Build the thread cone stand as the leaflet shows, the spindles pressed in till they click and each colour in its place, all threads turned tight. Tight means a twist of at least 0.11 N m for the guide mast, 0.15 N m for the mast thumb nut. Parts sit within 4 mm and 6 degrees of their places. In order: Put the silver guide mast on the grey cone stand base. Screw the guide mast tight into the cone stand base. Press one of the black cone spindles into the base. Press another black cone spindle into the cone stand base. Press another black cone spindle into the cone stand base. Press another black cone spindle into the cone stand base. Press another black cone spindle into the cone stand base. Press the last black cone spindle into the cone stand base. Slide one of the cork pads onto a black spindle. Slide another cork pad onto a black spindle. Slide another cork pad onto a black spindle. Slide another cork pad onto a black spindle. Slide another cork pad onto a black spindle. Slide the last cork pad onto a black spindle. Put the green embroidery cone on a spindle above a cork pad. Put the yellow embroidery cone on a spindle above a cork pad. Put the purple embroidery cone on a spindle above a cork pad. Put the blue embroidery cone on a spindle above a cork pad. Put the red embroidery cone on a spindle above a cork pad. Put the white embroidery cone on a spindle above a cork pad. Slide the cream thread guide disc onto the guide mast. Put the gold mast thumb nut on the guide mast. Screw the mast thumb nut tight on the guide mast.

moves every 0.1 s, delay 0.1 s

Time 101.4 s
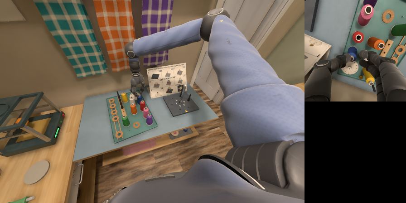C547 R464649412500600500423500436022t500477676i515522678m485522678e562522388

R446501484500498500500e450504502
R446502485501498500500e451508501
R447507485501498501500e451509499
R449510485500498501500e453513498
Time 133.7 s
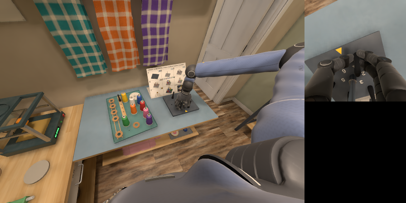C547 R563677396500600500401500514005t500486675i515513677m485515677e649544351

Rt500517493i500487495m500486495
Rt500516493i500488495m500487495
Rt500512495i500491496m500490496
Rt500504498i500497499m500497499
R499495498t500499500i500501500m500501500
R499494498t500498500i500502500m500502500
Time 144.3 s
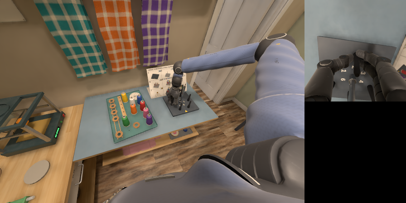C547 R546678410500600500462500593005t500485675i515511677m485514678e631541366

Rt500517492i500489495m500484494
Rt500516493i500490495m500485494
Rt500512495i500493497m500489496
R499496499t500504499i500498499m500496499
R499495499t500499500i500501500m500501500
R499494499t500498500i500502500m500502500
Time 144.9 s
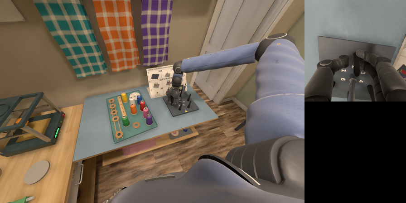C547 R545677410500600500462500593007t500484676i515512677m485515678e630541366

R499492498t500497499i500504500m500503499
R500481498t500496499i500505500m500504499
R500468498t500498500e507488494
R498458498t500498500i500504500m500504500e505482494
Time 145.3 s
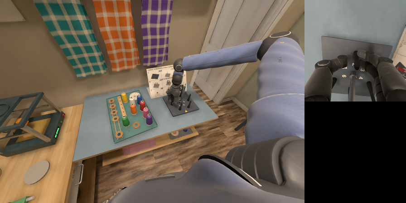C547 R546669410500600500462500593015t500480675i515516677m485519677e632538364

R496455498t500498501i500504501e505481494
R493463497e502486497
R491474497t500498501i500503501m500501501e499491500
R494487498e496494502
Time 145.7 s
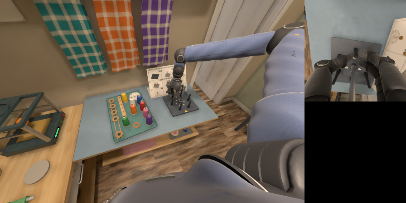C547 R543654410500600501462499593020t500478676i515520678m485521678e633531363

R497495499e499499501
Re501502500
hold
Rt500499500
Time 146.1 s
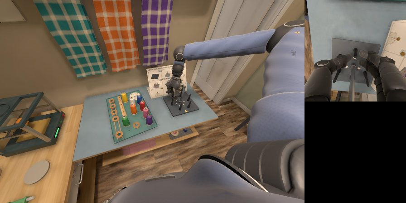C547 R543653410500600500462500593021t500477676i515521678m485522678e633530363

Rt500490504i500510504m500509503
Rt500469507i500529506m500532506
Rt500449504i500551503m500548503
Rt500447497i500552498m500556496
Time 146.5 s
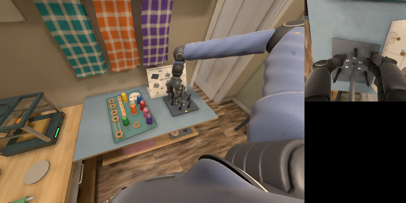C547 R543653410500600500462500593080t500447684i515549684m485551684e633530363

Rt500462494i500536495m500539494
Rt500480495i500522495m500522495
Rt500491497
Ri500506498
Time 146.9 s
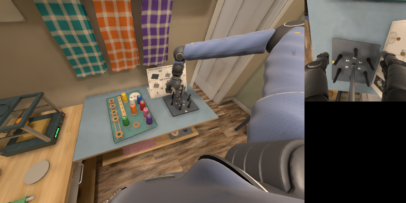C547 R543653410500600500462500593152t500409678i515589679m485590679e633530363

R496498498t500503499i500497499m500496499
R482497493500499500500t500512500i500489500m500488500
R465496488500497500500i500489500e479496514
R452496485500495500500t500510499i500489499m500489499e468495520
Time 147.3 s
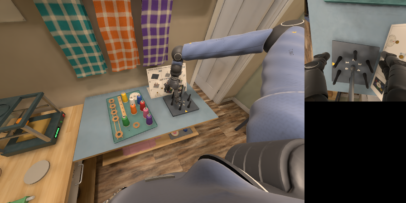C547 R535653407500600500461500592139t500418677i515580679m485580679e627529367

R447495484500494500500t500507499i500490499m500490499e462497522
R446495483500494500500t500506500i500489500m500489500e461496521
R447495483500494500500t500506500i500488500m500488500e459496520
R447495482500494501500t500507500i500488500m500487500e459497518
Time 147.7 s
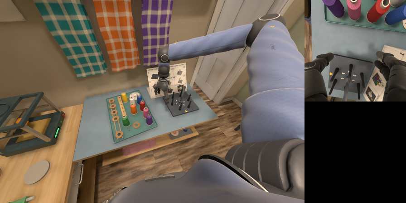C547 R512651401501600500452500588117t500427677i515566678m485566678e609526376

R447496483500495501500t500508500i500488500m500488500e458498517
R447495483500495500500t500508500i500488500m500488500e456498516
R446495483500494500500t500508500i500488500m500488499e454499515
R446495483500494500500t500509500i500488495m500488495e453499513
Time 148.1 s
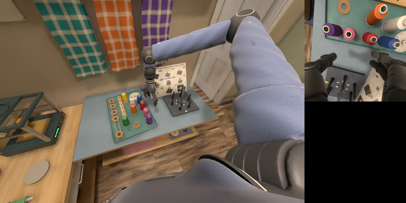C547 R486649393501600500444500583088t500438677i515549678m485549677e589524384

R447495483500494501500t500510500i500488489m500488489e453500511
R447495483500494501500t500510500i500494493m500494493e454501509
R447495483500495501500t500509499i500496493m500496493e452501507
R446496482500495500500t500511492m500499497e449499505
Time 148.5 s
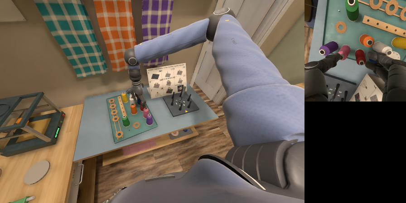C547 R466648387500600500438500579068t500449677i515540669m485539668e567524388

R447495483501494500500t500511489i500500499m500501500e450500503
R447496483501494500500t500507501i500496499m500496499e450500501
R447497483500495501500t500499501i500500499m500500499e450502499
R446501482500494501500t500502496i500501500m500500499e450505498
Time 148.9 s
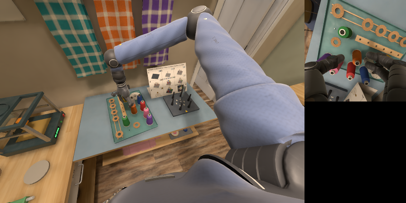C547 R440647379500600500431500572057t500458672i515537666m485537666e543523388

R449507483500494501500t500508494i500497499m500496499e449510496
R453518485500496500500t500501496i500501500m500501500e452517496
R460530487501498501500t500499497e459526497
R473542491501499501500t500497498e471532499
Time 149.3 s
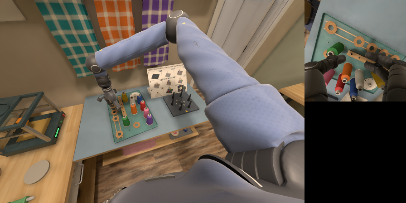C547 R423655374501600500427501569053t500461666i515537666m485537666e522529387

R486548495e481534500
R495543498e490532501
R499533499e495526501
R500518499e499516501
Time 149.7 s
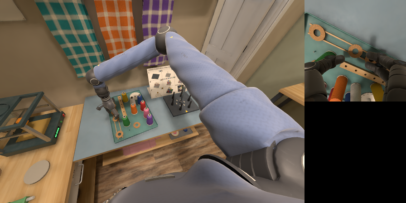C547 R419673373501600500427501568055t500460665i515538666m485538666e516541386

Re502505501
hold
Rt500502497i500498496m500498496
Rt500502499i500499500m500498500
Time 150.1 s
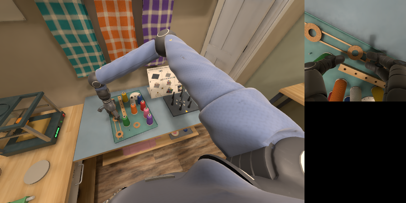C547 R419675373500600500427500568054t500461664i515538665m485538665e516542387

R500500499t500506498i500496500m500496500
Rt500501500i500499500m500499500
Rt500503500i500496498m500496498
Rt500506499i500494497m500494497
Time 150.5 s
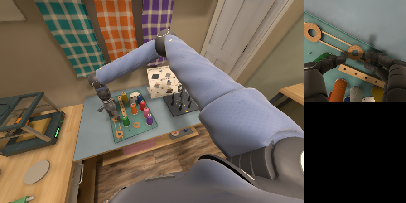C547 R419675373500600500427500568048t500464663i515535664m485535664e516542387

Rt500508498i500494497m500494497
Rt500496500i500503500m500503500
Rt500493499i500505500m500506500
hold
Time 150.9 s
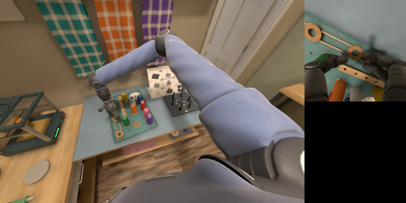C547 R419675373500600500427500568046t500465661i515534662m485534662e516542387

R499500498
R499510498t500499500i500501500
R500524498
R500527499
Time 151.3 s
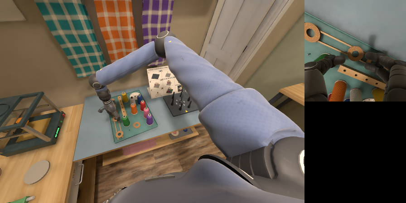C547 R419680373500600500427500568051t500462661i515535662m485536662e515546387

R499521499
R499511499
R500503499
hold
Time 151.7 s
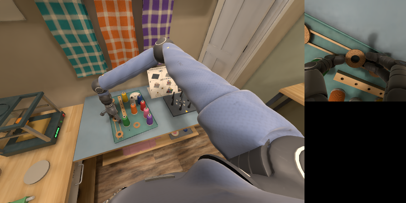C547 R419686373500600500427500568051t500462661i515536662m485536662e515551387

Rt500503498i500498498m500497498
Rt500506498i500495498m500495498
Rm500495498
Rm500496499
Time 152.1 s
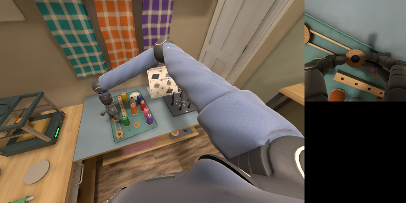C547 R419686373500600500427500568044t500466659i515533661m485533660e515551387

Rt500499500i500498499m500498499
Rt500506497i500492497m500493497
Rt500514495i500488495m500488496
Rt500517493i500486494m500486495
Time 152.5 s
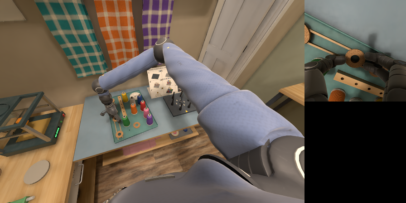C547 R419686373500600500427500568044t500465660i515532660m485532660e515551387

hold
Rt500517492
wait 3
Re499499500
R500500499
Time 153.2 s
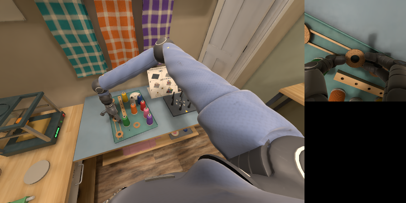C547 R419686373500600500427500568044t500465660i515532660m485532660e514550387

hold
hold
R500483498
R501464499
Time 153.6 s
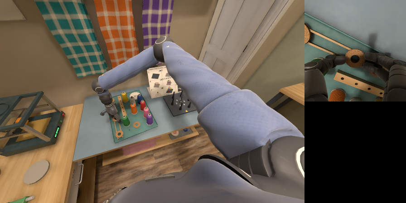C547 R420683373500600500427500568044t500465660i515532660m485532660e515548387

R506452501e513469502
R512450502e518465502
R521453505500499500500e527468503
R531459508499498499500e536474504
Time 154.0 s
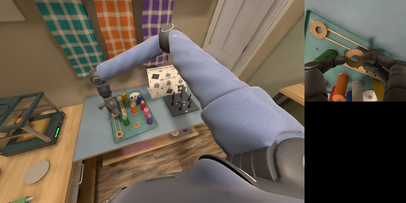C547 R425664375499600501427499568044t500465660i515532660m485532660e524534388

R539466512499497499500e542478504
R543473513499496499500e545481503
R546479513500495499500e548484502
R548483514500495499500e548486500
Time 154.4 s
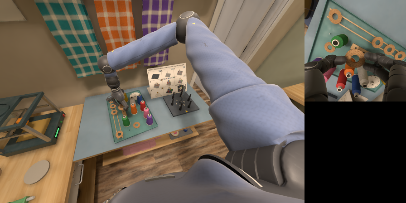C547 R444652380499600501423499563044t500465660i515532660m485532660e544524389

R548485514499495499500e549490499
R549485515499495499500e551491497
R549486514500496499500e550492495
R549487513500496499500e549492493
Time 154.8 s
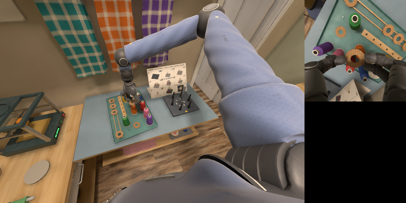C547 R468645388499600500418499557044t500465660i515532660m485532660e566520387

R549486514500495499500e548492491
R548486514500495499500e548492489
R548485515500496499500e548493487
R549486514499496499500e547496486
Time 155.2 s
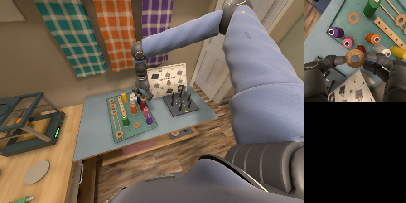C547 R487640393499600500414499552044t500465660i515532660m485532660e587516382

R549486514500495499500e547496484
R548486514500495499500e545496483
R549486514500495499500e544496481
R549486514500496499500e542498480
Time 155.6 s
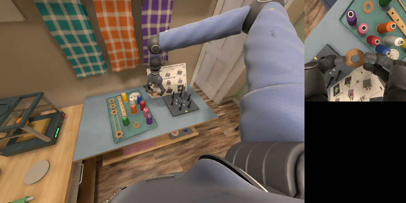C547 R508635400499600500411499545044t500465660i515532660m485532660e608513374

R548485514500496499500e542499479
R548485513500495499500e539501479
R548486513500495499500e536502479
R549486514500496499500e535503478
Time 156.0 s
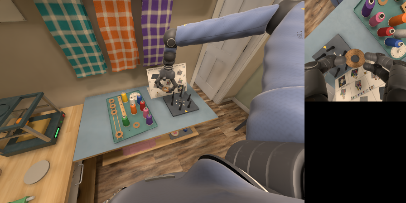C547 R530629407499600500408499538044t500465660i515532660m485532660e625513364

R549486515500496499500e533503478
R548485514500495499500e530504479
R548486514500495499500e528504479
R548486514500496499500e527505479
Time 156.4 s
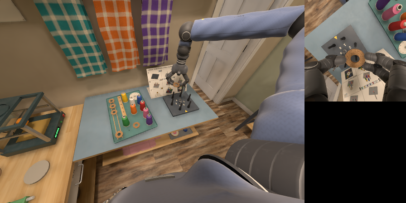C547 R551623414499600500405499532044t500465660i515532660m485532660e639514354

R549487514500496499500t500518491i500486495m500487496e525506480
R548489514500495499500e522506482
R549494514501495499500e519508484
R548502514501496499500e517511486
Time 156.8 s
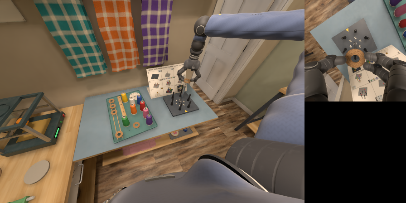C547 R573620420499600500403499525044t500466659i515532660m485532660e649517345

R542517512e513515491
R533532510e509518496
R518543506e503518502
R506550502501500499500e498517507
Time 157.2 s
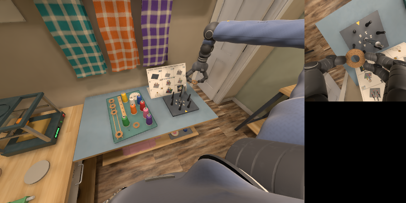C547 R588632425499600499403499523044t500466659i515532661m485532660e653524342

R500552499
R498550498
R498543498501500500500
R499532499
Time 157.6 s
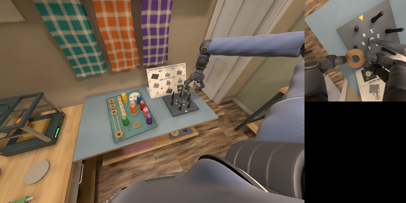C547 R588656425500600499403500523044t500466659i515532661m485533660e652531346

R498516498
R498504498
hold
hold
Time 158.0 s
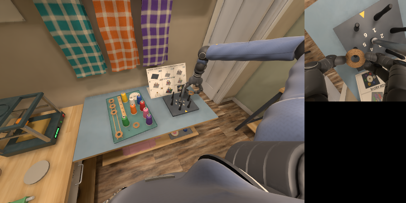C547 R588659425500600500403500523044t500466659i515532661m485533660e652533346

hold
hold
R499498499
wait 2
R498514499e497511505
R499530499e495518508
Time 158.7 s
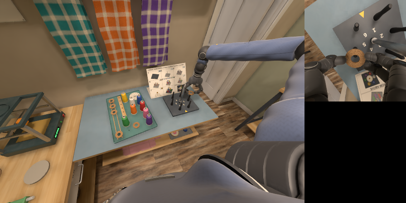C547 R588661425500600500403500523044t500466659i515532661m485533660e652534347

R499539499e493520510
R500538500
R500532499e496519506
R499523498e500521502
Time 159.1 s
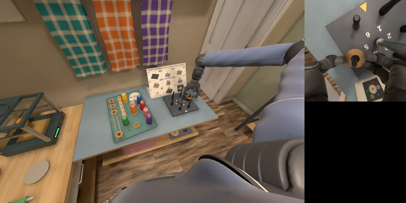C547 R588676425500600499403500523044t500466659i515532661m485533660e649542350

R499516497e499517502
R500512498t500513494i500489497m500489497
R500506499t500505498i500496499m500496499
R499501499t500499501i500501500m500501500
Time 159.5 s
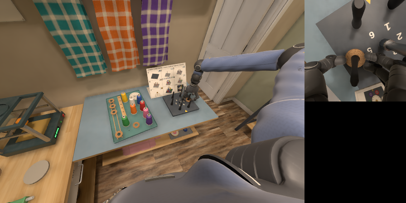C547 R588683425500600499403500523044t500466659i515532661m485532661e649545351

Rt500498504i500503500m500502500
Rt500498503
Rt500499501i500504502m500504502
Rt500500499m500503502
